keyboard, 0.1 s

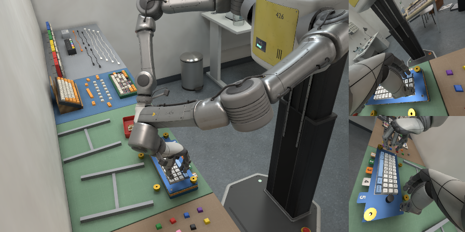R -159 774 966, -1 100 1, -17 0 -98, 35, tips 14 25 134, 25 77 135, 6 76 135, -11 43 71. L -40 768 761, 0 100 -1, -76 -1 -65, 36, tips 14 -25 134, 26 -77 135, 7 -76 136, -11 -44 71. Base. Camera 854, -4 57 82, 100 7 0

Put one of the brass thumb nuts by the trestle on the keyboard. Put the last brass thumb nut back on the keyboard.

R> a9 f5 s7 q8 x1 L> a13 f2 q11
